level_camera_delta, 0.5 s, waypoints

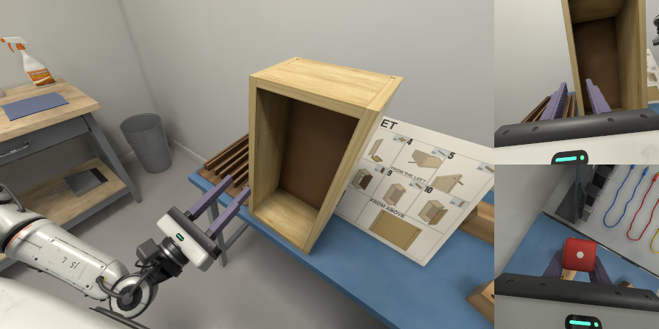R 737 325 222, 41 91 -12, -30 1 -95, 42. L -24 334 289, 63 -18 75, 77 0 -64, 44. Base. Camera 503, 0 68 74, 100 0 0

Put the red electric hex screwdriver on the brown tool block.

R500508501503500500490 L500500500 B500500500
